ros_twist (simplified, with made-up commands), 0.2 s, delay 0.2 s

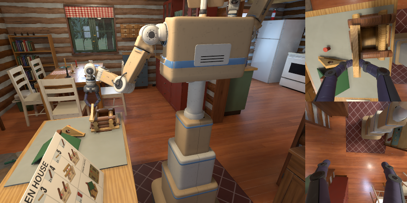R 284 -376 545, 0 0 -100, 0 100 0, 126, tips 0 -74 146, 0 74 147. L 193 626 181, 3 8 -100, -5 -100 -8, 7, tips 0 12 145, 0 -12 146. Base. Camera -862 481 635, 89 -22 -40, -24 -97 -1

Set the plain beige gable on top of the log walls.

right_twist: {linear: {x: 0.000, y: 0.000, z: 0.000}, angular: {x: 0.00, y: 0.00, z: 0.00}}
right_gripper: {position: 0.126}
right_thumb: {thumb_x: 0.000, thumb_y: 0.000, thumb_z: 0.000}
right_index: {index_x: 0.000, index_y: 0.000, index_z: 0.000}
left_twist: {linear: {x: 0.046, y: -0.008, z: -0.020}, angular: {x: -0.15, y: 0.04, z: 0.05}}
left_gripper: {position: 0.000}
left_thumb: {thumb_x: 0.000, thumb_y: 0.000, thumb_z: 0.000}
left_index: {index_x: 0.000, index_y: 0.000, index_z: 0.000}
cmd_vel: {linear: {x: 0.000, y: 0.000}, angular: {z: 0.00}}
